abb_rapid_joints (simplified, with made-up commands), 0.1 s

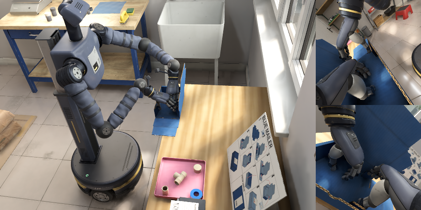R joints 24 17 -44 115 -5 -88 47, 521 -74 830, 17 -1 -98, 98 -2 17, 76, tips 17 2 125, 21 93 125, 4 93 125, -12 94 122, -28 95 107. L joints 58 26 -70 80 89 -62 -49, 530 22 798, 1 -2 -100, 3 100 -2, 30, tips 16 -24 124, 21 -69 125, 4 -70 125, -12 -70 122, -27 -72 109. Torso joints 657. Base. Camera 741 -1330 1961, -16 74 -65, 99 14 -9
T_ROB_R: MoveAbsJ [24.4,17.5,-43.8,115.2,-4.5,-88.0,47.3], v10, fine, tool0;
T_ROB_R: g_MoveTo 75.9;
T_ROB_R: Set_thumb [17.3,2.2,124.8];
T_ROB_R: Set_index [20.7,93.0,125.2];
T_ROB_R: Set_middle [3.9,93.2,125.1];
T_ROB_R: Set_ring [-12.3,93.8,121.9];
T_ROB_R: Set_little [-27.7,94.9,107.1];
T_ROB_L: MoveAbsJ [58.3,26.1,-70.2,80.5,88.9,-62.2,-49.1], v10, fine, tool0;
T_ROB_L: g_MoveTo 30.2;
T_ROB_L: Set_thumb [15.9,-24.3,124.3];
T_ROB_L: Set_index [20.9,-69.3,125.2];
T_ROB_L: Set_middle [4.2,-69.6,125.5];
T_ROB_L: Set_ring [-12.4,-69.9,121.5];
T_ROB_L: Set_little [-27.2,-72.0,109.0];
Set_torso [656.7];
Set_base [0.0,0.0,0.0];

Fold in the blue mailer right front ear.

T_ROB_R: MoveAbsJ [24.9,16.3,-44.3,114.3,-5.2,-88.2,47.4], v100, fine, tool0;
T_ROB_R: g_MoveTo 77.6;
T_ROB_R: Set_thumb [18.0,0.3,123.9];
T_ROB_R: Set_index [21.1,93.5,125.2];
T_ROB_R: Set_middle [4.0,93.4,125.1];
T_ROB_R: Set_ring [-12.3,93.2,121.9];
T_ROB_R: Set_little [-27.6,94.5,107.4];
T_ROB_L: MoveAbsJ [57.6,25.8,-70.2,79.6,89.2,-61.7,-50.2], v40, fine, tool0;
T_ROB_L: g_MoveTo 27.4;
T_ROB_L: Set_thumb [14.3,-26.7,124.3];
T_ROB_L: Set_index [21.1,-69.9,125.2];
T_ROB_L: Set_middle [4.2,-69.5,125.5];
T_ROB_L: Set_ring [-12.4,-70.5,121.5];
T_ROB_L: Set_little [-27.2,-72.2,109.0];
Set_base [-0.1,0.0,0.0];
